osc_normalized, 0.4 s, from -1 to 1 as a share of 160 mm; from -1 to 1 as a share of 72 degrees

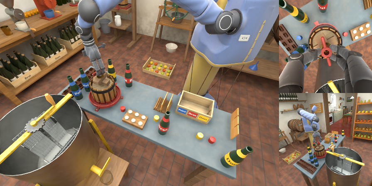R 217 -1071 278, 1 5 -100, 91 42 3, 21, tips 0 -22 176, 15 22 178, -15 22 177. Base. Camera 919 -941 824, -65 12 -75, 18 98 1

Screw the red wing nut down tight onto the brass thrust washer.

[-0.003, 0.010, 0.001, -0.001, 0.003, -0.583, 0.91, 0.000, 0.000, 0.000, 0.000, 0.000, 0.000, 0.000, 0.000, 0.000, 0.000, 0.000, 0.000]
